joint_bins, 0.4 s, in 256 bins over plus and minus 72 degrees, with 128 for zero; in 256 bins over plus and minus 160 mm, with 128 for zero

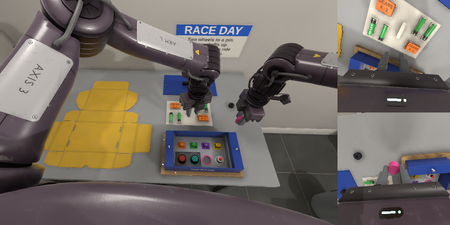R joints 105 47 -121 103 -68 5 49, 474 -242 102, 1 0 -100, -100 -8 -1, 27. L joints 106 -6 -126 79 -55 23 22, 487 -49 93, -1 0 -100, 44 -90 0, 26. Torso joints 723. Base. Head 7 57. Camera 126 6 640, 54 7 -84, 12 -99 0

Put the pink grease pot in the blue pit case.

128 126 133 157 125 120 158 0 120 124 126 103 123 135 79 59 128 128 128 128 128 128
